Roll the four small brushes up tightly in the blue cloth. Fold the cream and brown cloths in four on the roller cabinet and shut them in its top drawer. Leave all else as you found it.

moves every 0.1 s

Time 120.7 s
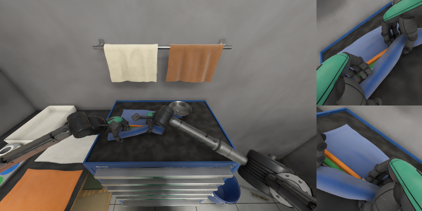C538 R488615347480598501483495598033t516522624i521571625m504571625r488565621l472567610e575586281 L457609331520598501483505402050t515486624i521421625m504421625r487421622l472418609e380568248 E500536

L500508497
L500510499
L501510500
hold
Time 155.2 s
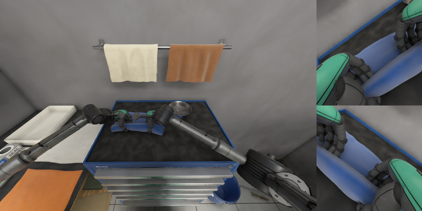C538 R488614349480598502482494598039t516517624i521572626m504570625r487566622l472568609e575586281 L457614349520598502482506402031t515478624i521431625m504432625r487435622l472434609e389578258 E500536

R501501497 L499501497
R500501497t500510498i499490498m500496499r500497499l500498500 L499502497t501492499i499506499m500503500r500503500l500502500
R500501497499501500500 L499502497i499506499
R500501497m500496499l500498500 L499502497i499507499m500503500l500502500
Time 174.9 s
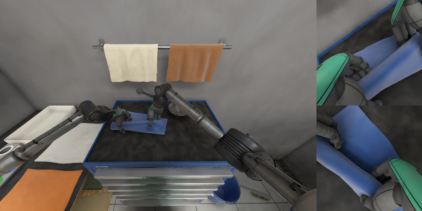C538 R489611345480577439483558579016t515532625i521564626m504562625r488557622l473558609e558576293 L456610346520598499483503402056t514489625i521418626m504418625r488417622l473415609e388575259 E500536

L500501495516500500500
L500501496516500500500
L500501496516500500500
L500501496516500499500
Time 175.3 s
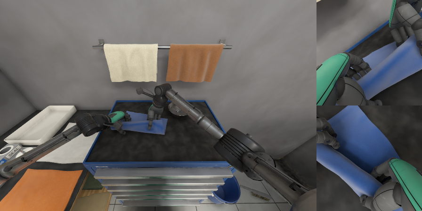C538 R489611345480577439483558579016t515532625i521564626m504562625r488557622l473558609e558576293 L456611345520596521482525405056t514489625i521418626m504418625r488417622l473415609e384575250 E500536

L500501496513500499500
hold
hold
hold
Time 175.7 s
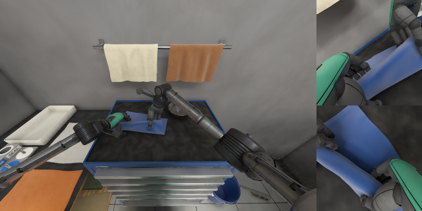C538 R489611345480577439483558579016t515532625i521564626m504562625r488557622l473558609e558576293 L456611345521593530482534407056t514489625i521418626m504418625r488417622l473415609e383576246 E500536

hold
hold
hold
L501495499
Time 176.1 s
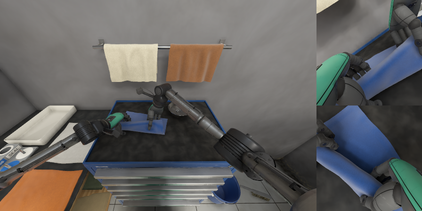C538 R489611345480577439483558579016t515532625i521564626m504562625r488557622l473558609e558576293 L456611345521593530482533407056t514489625i521418626m504418625r488417622l473415609e383576246 E500536

L501490499
L501486500
L501487500500500501500
L500491500
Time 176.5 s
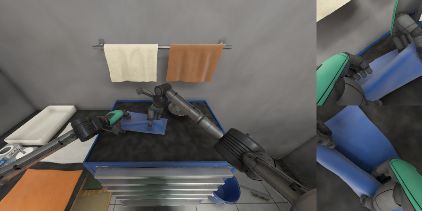C538 R489611345480577439483558579016t515532625i521564626m504562625r488557622l473558609e558576293 L457606345520593530482533407056t514489625i521418626m504418625r488417622l473415609e383575247 E500536

hold
hold
hold
L500497498t501495500i500505500m500506500r500506500l500505500
L500495497t501490500i500511500m500511500r500511500l500511500
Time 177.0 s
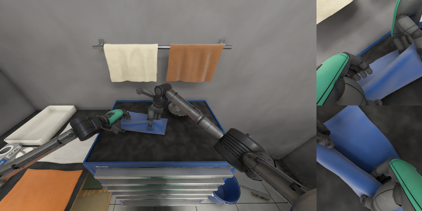C538 R489611345480577439483558579016t515532625i521564626m504562625r488557622l473558609e558576293 L456605344520593530482533407051t515487625i521420626m504421626r488420622l473418609e382574247 E500536

L500493496t501497500i500501500m500501500r500506500l500506500
L500494496501500499500t500492499i500504499m500502499r500506500l500506500
L500496496t500498500i500504500m500503500l500502500
L500498495t500496500i500505500
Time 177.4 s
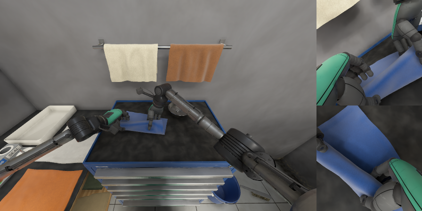C538 R489611345480577439483558579016t515532625i521564626m504562625r488557622l473558609e558576293 L456603343521593530483534408038t515480624i521427625m504426625r488428622l473425609e381573246 E500536

L500499495t500501500i500500501m500501500l500501500
L500501495t500494499i500502499m500501499
L500503495t500498500i500501500m500501500
L500504496t500496499i500504499m500502500
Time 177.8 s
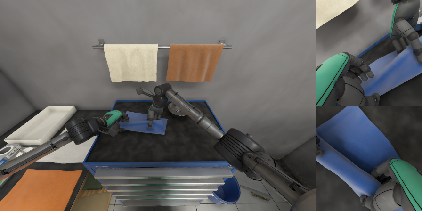C538 R489611345480577439483558579016t515532625i521564626m504562625r488557622l473558609e558576293 L456604341521593531483534408033t515477624i521429625m504428625r488428622l473426609e381572244 E500536

L501505498t500494499i500504500m500503500
L501507500t500501500i500499500m500501500
L500508501i500498500
L500509501m500499500
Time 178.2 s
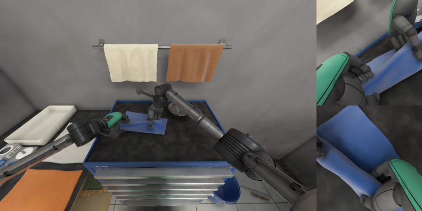C538 R489611345480577439483558579016t515532625i521565626m504562625r488557622l473558609e558576293 L456606341521593531482534408032t515476624i521429625m504429625r488428622l473426609e381573244 E500536

L500509501
L500508502
L500508503
L500508503i500500501m500500501
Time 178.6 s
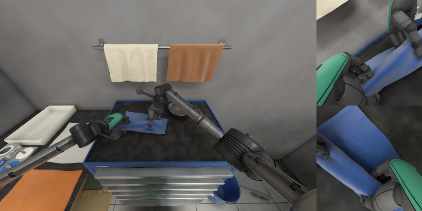C538 R489612345480577439483558579017t515531625i521565626m504562625r488557622l473558609e558576293 L456609342521593531482535408034t515477624i521428625m504428625r488428622l473426609e382574244 E500536

L500507504
L500505504i500501500
L500505504
L500506503i500501500
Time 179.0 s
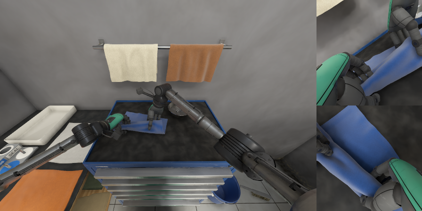C538 R489612345480577439483558579017t515532625i521565626m504562625r488557622l473558609e558576293 L456610343521593531482535408033t515477624i521429625m504429625r488428622l473426609e383576244 E500536

L500506502
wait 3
Lm500498501
hold
hold
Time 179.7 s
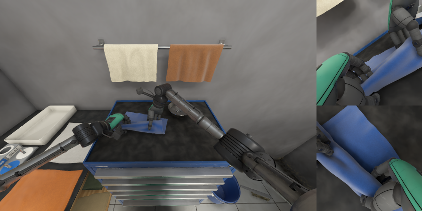C538 R489612345480577439483558579017t515532625i521566626m504562625r488557622l473558609e558576293 L456611344521592532482536408033t515477624i521429625m504430625r488428622l473426609e383576244 E500536

hold
Lm499497501
hold
hold
Lm500497502
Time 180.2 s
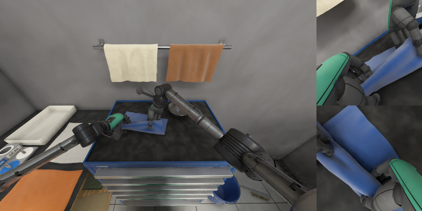C538 R489611345480577439483558579017t515532625i521566626m504562625r488557622l473558609e558576293 L456611344521592532482536408033t515477624i521429626m504429625r488428622l473426609e383576244 E500536

hold
hold
Li499500500
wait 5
Li501500499
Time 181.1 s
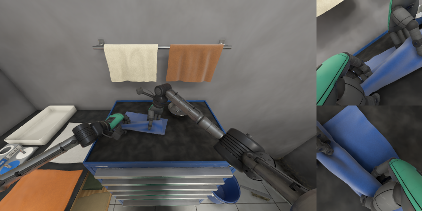C538 R489611345480577439483558579017t515532625i521566626m504562625r488557622l473558609e558576293 L456611344521592532482536408034t515477624i521428625m504429625r488428622l473426609e383576244 E500536

hold
Li501500500
hold
Lt500496500i500503500m500504500r500505500l500505500
L499506502t500490500i500508500m500505500l500510500
L499506502498500501500i500510500m500505500r500506500l500505500
L499507502t500497500i500503500m500504500r500506500l500505500
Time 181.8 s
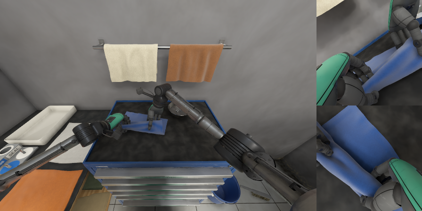C538 R488611345480577439483558579017t515531625i521566626m504562625r488557622l473558609e558576293 L456610344521592532482536408021t515470624i521433625m504434625r488433622l473434609e383576245 E500536

Lt500498500i500499500m500503501r500505500
L499508501m500504501
L499509501497499500500t500500499i500499501m500499501l500502500
Lt500495499i499503500m499500500r500502500l500502500
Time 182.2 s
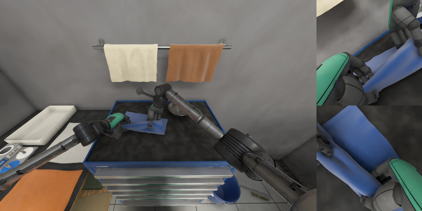C538 R488612345480577439483558579017t515531625i521566627m504562625r488557622l473558609e558576293 L456610345521593532482535408020t515470624i521434625m504436625r488438622l473436609e383576245 E500536

L499510501t500491498i499504500m500501500
L499510502497500501500
Li500504499
L498511502r500502500l500501500
